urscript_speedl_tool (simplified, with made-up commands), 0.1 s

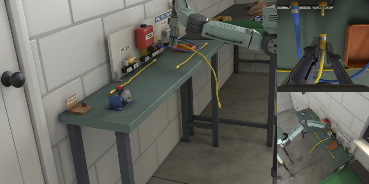R 168 475 2071, -15 99 7, 46 0 89, 12. Base. Camera 1361, -3 35 94, 100 9 0

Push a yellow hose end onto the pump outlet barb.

speedl(in_tool([0.009, 0.003, 0.010, 0.00, 0.00, 0.00]), a=5)
rq_move(255)
set_base([0.000, 0.000, 0.00])
